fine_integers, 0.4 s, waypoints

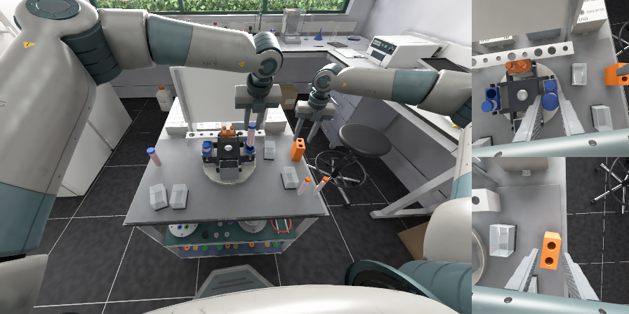R 612 -376 133, 0 0 -100, -28 -96 0, 49. L 595 -137 238, 27 -2 -96, -9 -100 0, 30. Base. Camera 134 -14 600, 66 -9 -75, -14 -99 0
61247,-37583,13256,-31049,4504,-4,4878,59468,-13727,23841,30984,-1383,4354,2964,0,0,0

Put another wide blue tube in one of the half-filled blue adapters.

61247,-37583,10856,-31030,4497,35,5441,59468,-13727,20841,30987,-1388,4351,0,-13,38,2
